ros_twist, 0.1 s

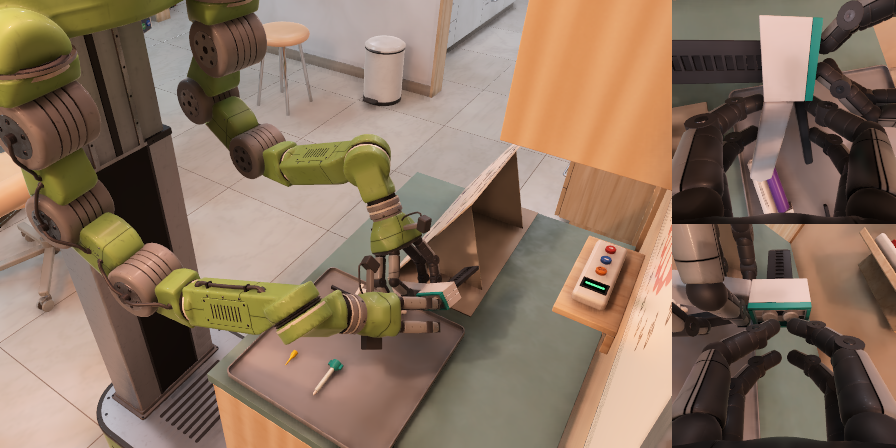R 624 37 904, 47 77 -43, 78 -13 62, 6, tips 18 -11 146, 18 11 147, -18 11 146, -18 -11 146. L 576 94 883, 57 -22 -79, -25 -97 9, 34, tips 19 25 146, 18 -25 146, -18 -33 146, -18 33 146. Base. Camera 850 -582 1597, -43 66 -61, 83 55 0

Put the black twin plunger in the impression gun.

right_twist: {linear: {x: 0.008, y: 0.035, z: 0.000}, angular: {x: 0.00, y: 0.00, z: 0.00}}
right_gripper: {position: 0.006}
right_thumb: {thumb_x: 0.000, thumb_y: 0.000, thumb_z: 0.000}
right_index: {index_x: 0.000, index_y: 0.000, index_z: 0.000}
right_middle: {middle_x: 0.000, middle_y: 0.000, middle_z: 0.000}
right_ring: {ring_x: 0.000, ring_y: 0.000, ring_z: 0.000}
left_twist: {linear: {x: 0.003, y: 0.006, z: 0.004}, angular: {x: 0.06, y: -0.01, z: -0.12}}
left_gripper: {position: 0.019}
left_thumb: {thumb_x: 0.000, thumb_y: 0.000, thumb_z: 0.000}
left_index: {index_x: 0.000, index_y: 0.000, index_z: 0.000}
left_middle: {middle_x: 0.000, middle_y: 0.000, middle_z: 0.000}
left_ring: {ring_x: 0.000, ring_y: 0.000, ring_z: 0.000}
cmd_vel: {linear: {x: 0.000, y: 0.000}, angular: {z: 0.00}}
